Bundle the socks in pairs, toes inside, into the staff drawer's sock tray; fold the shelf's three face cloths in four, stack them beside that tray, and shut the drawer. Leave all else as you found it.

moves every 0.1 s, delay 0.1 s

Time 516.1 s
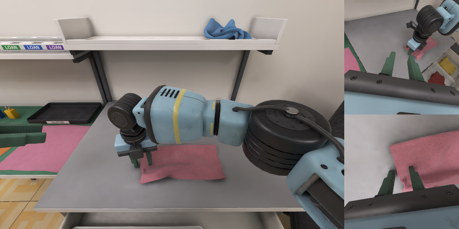C536 R476608319505600500598495518034e545545291 L432555305560550562572500430030e355544208 E500536

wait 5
R500501500
R501503500
R501504500
R501504500500500499494
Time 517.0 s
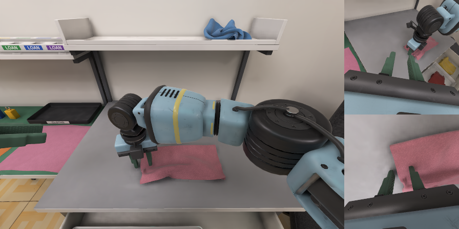C536 R476608319505600501598495518035e545545291 L432556305560550562572500430030e355544208 E500536

hold
R504504501500500499493
R505504501
R505503501500500499490
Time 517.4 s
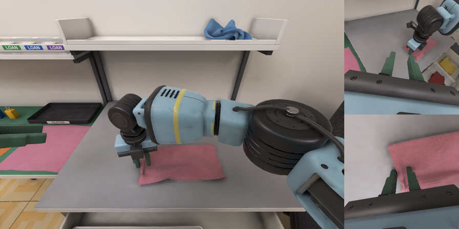C536 R477608319505600501598495518023e546545291 L432556305560550562572500430030e355544208 E500536

R504503501500500499490
R503504500499500500495
R503503500
R503503500500500500497
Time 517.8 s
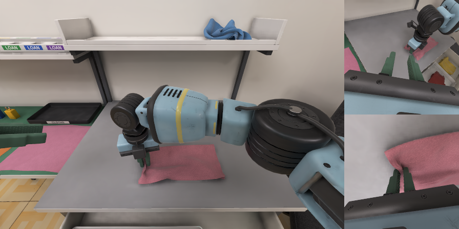C536 R478608319506600500598494518010e547545291 L432556305560550562572500430030e355544208 E500536

R503504501
R503504501
R504503501
R504503501
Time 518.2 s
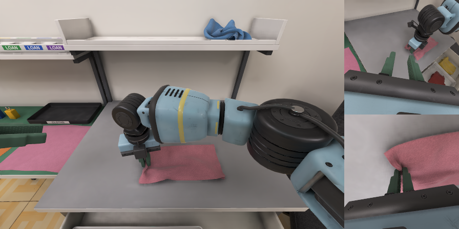C536 R479608319506600501598494518007e548545291 L432556305560550562572500430030e355544209 E500536

R503504501
hold
hold
R502503500
hold
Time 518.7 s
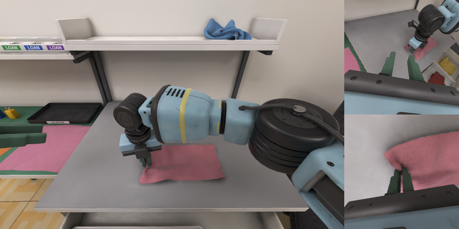C536 R479608320505600501598495518007e548545291 L432556305560550562572500430030e355544208 E500536

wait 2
R501500501
R502495501
R503490500
R504486500499500500495
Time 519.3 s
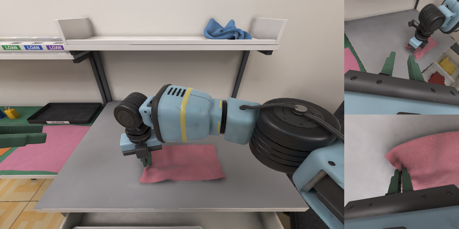C536 R480607320506600500598494518005e549545291 L432556305560550562572500430030e355544208 E500536

R506484500499500501500
R507483501500501503500
R509482501500501505500
R510483501500501506500
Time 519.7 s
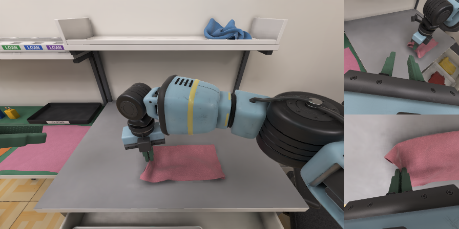C536 R482601320504600500598496518003e553542292 L432556305561550562572500430030e355544208 E500536

R512484501500501505500
R514485501500501505500
R514486501500501505500
R515488501499501506500e525495499
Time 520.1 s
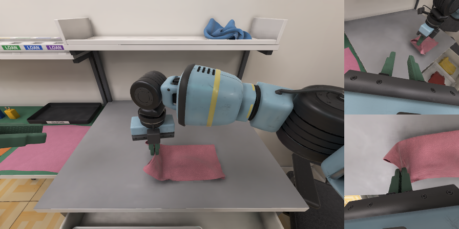C536 R487594320496600500599504516003e562539292 L432556305561550562572500430030e355544208 E500536

R514490501499501506500
R515492501500502506500
R515493500500502506500
R516493501499502507500
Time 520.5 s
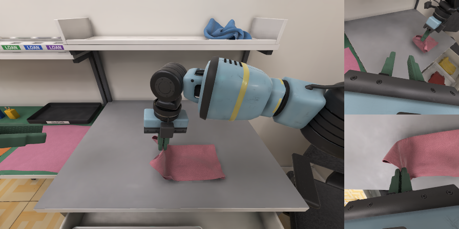C536 R494589321487599500598513514003e573538292 L432556304561550562572500430030e355544208 E500536

R517493502499502507500
R518494502499501507500
R517495501500501507500
R515497501500501506500
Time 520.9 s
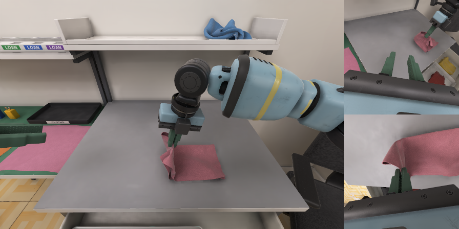C536 R501586321477597499597523511003e584540290 L432556305561550562572500430030e355544208 E500536

R512498501499501504500
R509498501499501503500
R505499500500501502500
R502500500
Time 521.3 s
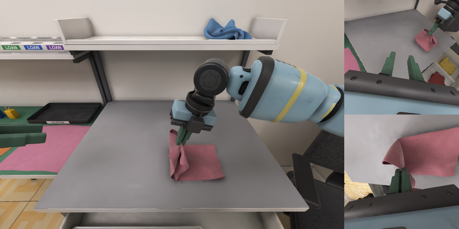C536 R506585322470595499595530510003e592542288 L432556305560550562572500430030e355544208 E500536

hold
hold
hold
hold
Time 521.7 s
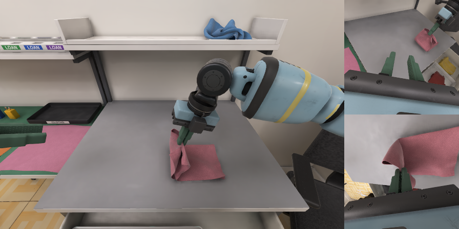C536 R507585322469595500595530509003e593542288 L432556305560550562572500430030e355544208 E500536

hold
hold
R503501500500500502500
R506502501500500503500
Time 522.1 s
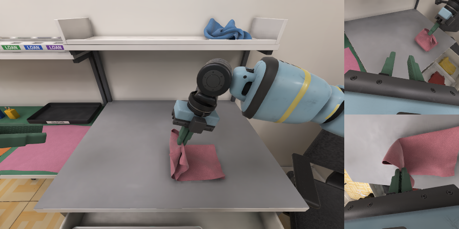C536 R507585322470595500595530509003e593542288 L432556305560550562572500430030e355544208 E500536

R510503501499501505500e514504495
R512503501499501507500
R514504501500501508500
R515505501500501508500
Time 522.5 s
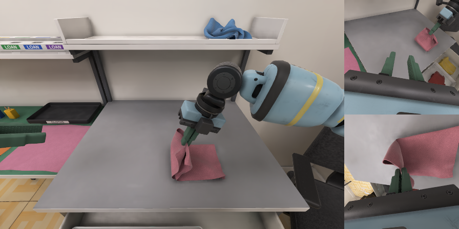C536 R511586322463593499593537508003e599544286 L432555304560550562572500430030e355544208 E500536

R515507501499501508500
R515507501499501508500
R515507501499502508500
R515507501499502508500
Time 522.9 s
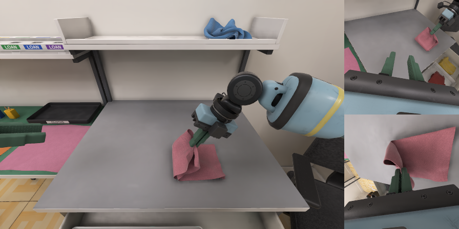C536 R517588323452588499588548506003e608549281 L432555304560550562572500430030e355544208 E500536

R514508501499501508500
R513508501499501508500
R514509500499501507500
R514510500499501507500
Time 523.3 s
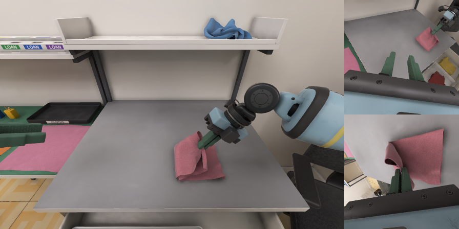C536 R523591323442582499581558504003e615555276 L432555304560550562572500430030e355544208 E500536

R513510501500501507500
R513511501499501507500
R513511501499501506500e511507488
R513510501499501506500
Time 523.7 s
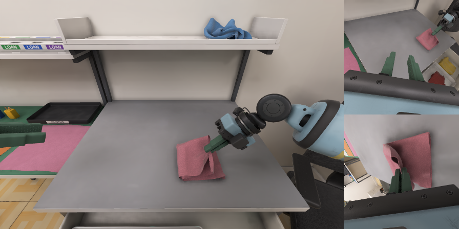C536 R529596323434575499575566502003e621560270 L432555304560550562572500430030e355544208 E500536

R512509501499501505500
R511509500499501504500
R509507500500501503500
R507505500500501503500
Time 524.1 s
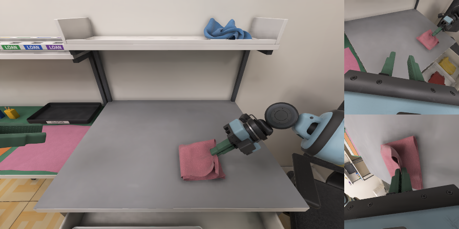C536 R534600324429570499570571500003e624563266 L432555304560550562572500430030e355544208 E500536

hold
R501501500
hold
hold
hold
